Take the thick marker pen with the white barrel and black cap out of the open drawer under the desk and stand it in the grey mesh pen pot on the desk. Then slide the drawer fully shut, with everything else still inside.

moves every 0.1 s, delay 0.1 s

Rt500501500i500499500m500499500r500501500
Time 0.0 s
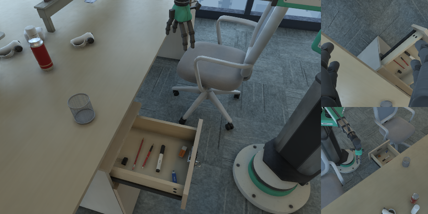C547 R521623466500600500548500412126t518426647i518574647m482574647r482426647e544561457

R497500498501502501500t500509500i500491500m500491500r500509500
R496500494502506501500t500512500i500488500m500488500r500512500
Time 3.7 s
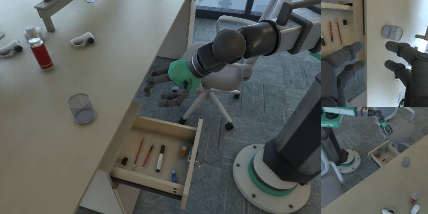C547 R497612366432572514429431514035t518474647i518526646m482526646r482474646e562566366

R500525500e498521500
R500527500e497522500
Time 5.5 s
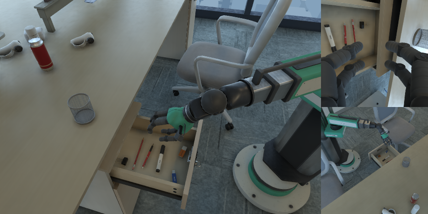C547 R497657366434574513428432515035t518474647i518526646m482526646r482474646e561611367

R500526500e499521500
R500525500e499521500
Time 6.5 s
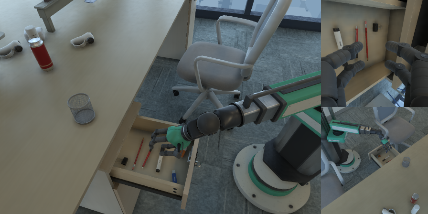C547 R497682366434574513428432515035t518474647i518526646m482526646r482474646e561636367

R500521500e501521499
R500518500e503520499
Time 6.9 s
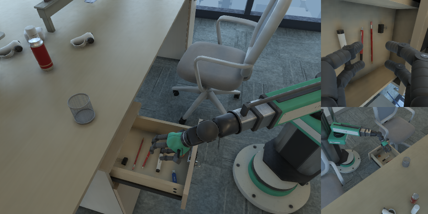C547 R497691366432572514429431514035t518474647i518526646m482526646r482474646e562645366

R500504500e500504500
hold
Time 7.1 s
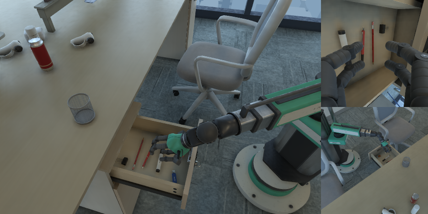C547 R497692366432572514429431514035t518474647i518526646m482526646r482474646e562647366

hold
R500504499499500497500
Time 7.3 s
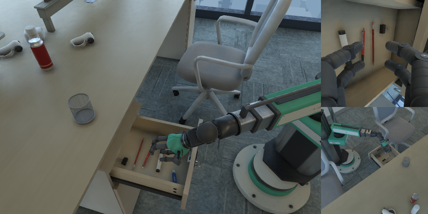C547 R497692366432572514429431514035t518474647i518526646m482526646r482474646e562648366

R499510500499500493500
R499518501498500486500
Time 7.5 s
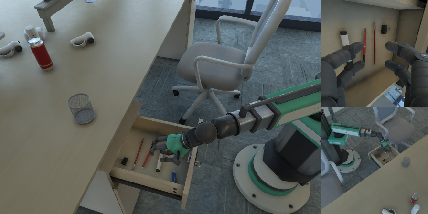C547 R497694366435575513427434515035t518474647i518526646m482526646r482474646e561648367

R499524501497500480500
R497524500496500478500
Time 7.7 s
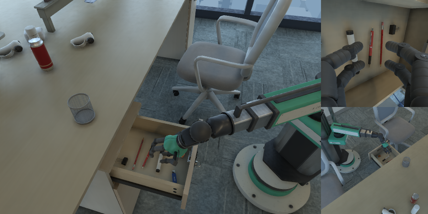C547 R497698366445582511419443516035t518474647i518526646m482526646r482474646e557648367

R499521501496500477500
R499517501496500477500
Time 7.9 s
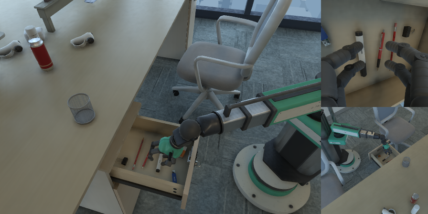C547 R497704366459591508411458518035t518474647i518526646m482526646r482474646e548648368

R497513500496500478500
R496509499496500480500
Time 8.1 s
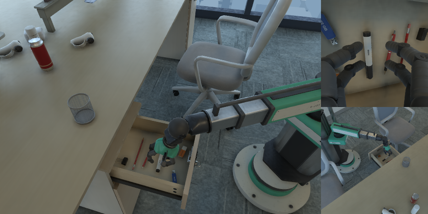C547 R497707366476597505405475519035t518474647i518526646m482526646r482474646e539648370

R497505500497500483500
R498502501498500488500
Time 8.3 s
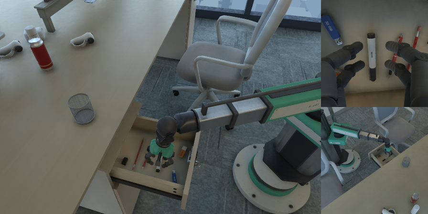C547 R497709366490599502402490520035t518474647i518526646m482526646r482474646e530648371

R500501501499500492500
R500500501
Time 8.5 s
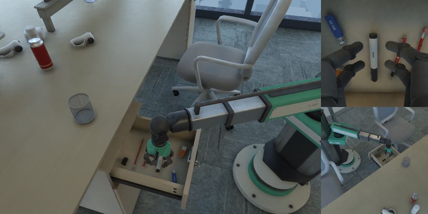C547 R497709366498600500402498519035t518474647i518526646m482526646r482474646e523648372

R500500500500500499500
hold
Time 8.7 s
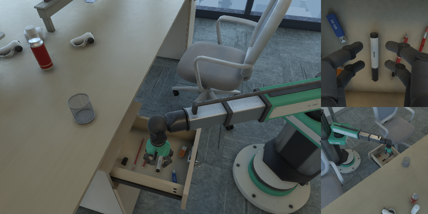C547 R497709366500600500402500520035t518474647i518526646m482526646r482474646e521648372

hold
R500501500
R500506500e500506500
R500513500e500513500
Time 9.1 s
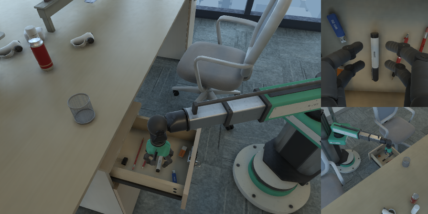C547 R497709366500600500402500519035t518474647i518526646m482526646r482474646e522648372

R499520500e500518500
R500523500e500521500
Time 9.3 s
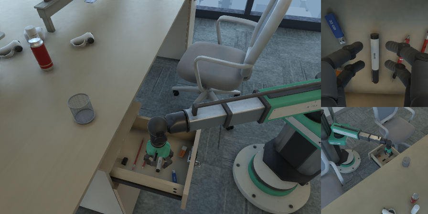C547 R497712366500600500402500520035t518474647i518526646m482526646r482474646e522651372

R500520500e500520500
R500513500e500513500
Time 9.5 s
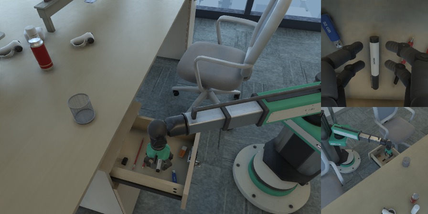C547 R497717366500600500402500520035t518474647i518526646m482526646r482474646e522656372

hold
hold
